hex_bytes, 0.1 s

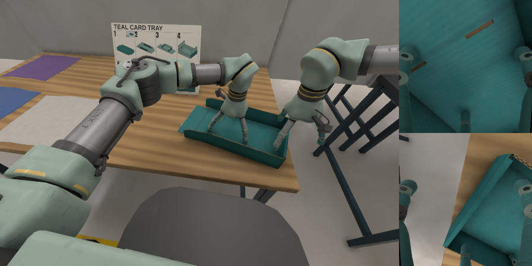R 302 394 341, 10 99 -4, -90 11 42, 142, tips 0 -82 146, 71 41 146, -71 41 146. L 121 459 432, 0 100 0, 43 0 90, 142, tips 0 82 146, 71 -41 147, -71 -41 146. Base. Head 10 48. Camera 1274, 0 75 66, 100 0 0

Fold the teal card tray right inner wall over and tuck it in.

8027D47D58218098000008008008008008008008008008008008008008008008000FC800800800800800800800800800800800800800800
